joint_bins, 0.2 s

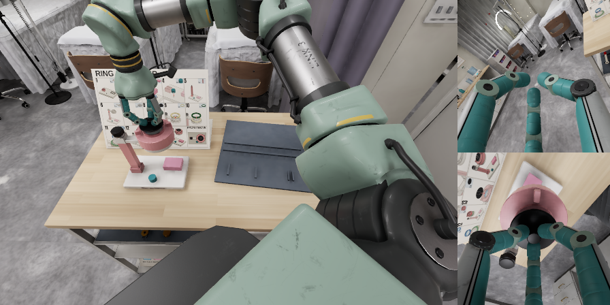R joints 113 27 -114 83 -97 96 62, 558 -165 1058, 0 0 -100, -76 65 0, 14, tips 0 -15 146, 14 6 146, -12 7 145. L joints -48 29 80 132 -77 61 -159, 256 475 1121, 96 -27 -10, -28 -94 -18, 12, tips 0 14 147, 12 -7 146, -13 -7 146. Torso joints 390. Base. Head -40 49. Camera 83 -49 1422, 50 -42 -75, -64 -77 0

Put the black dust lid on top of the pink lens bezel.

127 130 129 128 129 127 127 0 128 128 128 128 128 128 127 128 128 128 128 128 128 128 128 128 22 128 128 128 128 128 128 128 128 128 128 128 128 128 128 128
